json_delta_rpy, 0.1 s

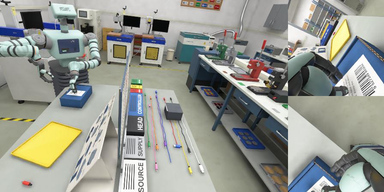R 514 -283 1046, 62 57 -53, -42 -33 -85, 30, tips 13 18 104, 18 60 106, 3 61 105. L 569 -156 940, 34 6 -94, -76 61 -23, 15, tips 13 -25 104, 18 -53 105, 4 -53 105. Base. Camera 1607 -488 1538, -60 62 -51, 67 73 11

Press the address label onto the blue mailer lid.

{"right": {"grip": 0.38}, "left": {"position": {"x": 0.5, "y": -0.1, "z": -4.5}, "rotation": {"roll": 0.1, "pitch": -0.2, "yaw": 0.2}}}
